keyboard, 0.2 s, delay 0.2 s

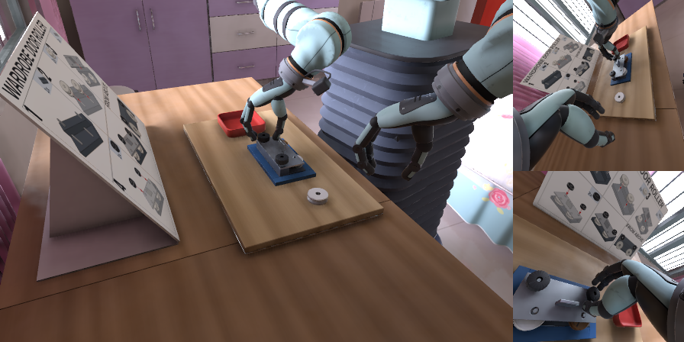R 15 332 625, 0 100 -1, -99 0 12, 29, tips 13 18 104, 20 60 105, 5 61 105. L 174 262 399, 0 100 0, 92 0 -40, 33, tips 12 -17 105, 20 -62 105, 5 -62 105. Base. Camera 392, 0 55 83, 100 0 0

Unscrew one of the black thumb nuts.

R> f1
